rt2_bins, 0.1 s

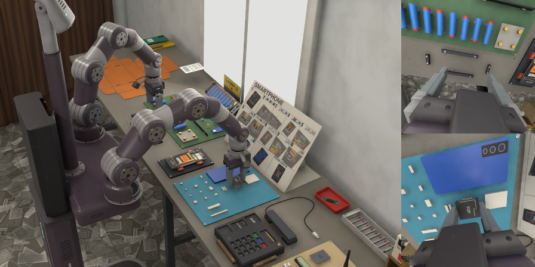R 532 -151 37, 0 0 -100, 100 1 0, 51. L 407 348 134, 0 0 -100, 0 -100 0, 94. Base. Camera -323 -1472 1354, 38 72 -58, 89 -46 0

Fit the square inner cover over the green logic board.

0 124 142 133 128 128 128 145 128 128 128 128 128 128 0 128 128 128
